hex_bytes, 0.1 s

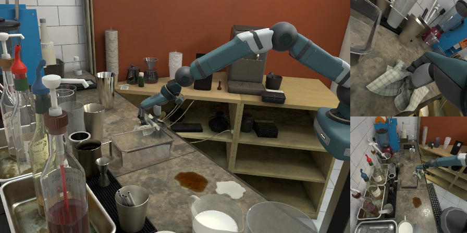R -76 519 1067, -7 100 0, -100 -7 6, 0, tips 17 40 122, 20 56 126, 5 55 124. Camera 1445, 2 41 91, 100 -5 0

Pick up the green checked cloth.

8128097377FB7F77EDFFF7FB816805800800800800800800
